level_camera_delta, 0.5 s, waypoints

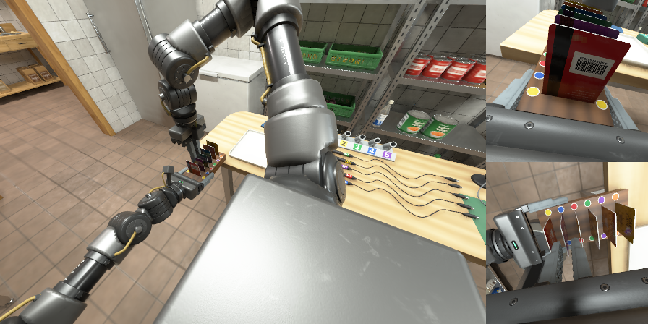R -166 379 419, 0 100 0, 43 0 90, 14. L -166 483 419, 42 25 87, 90 0 -44, 88. Camera 500, 0 71 70, 100 0 0

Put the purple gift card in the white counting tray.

R500530500500500500500 L500500501500500500490
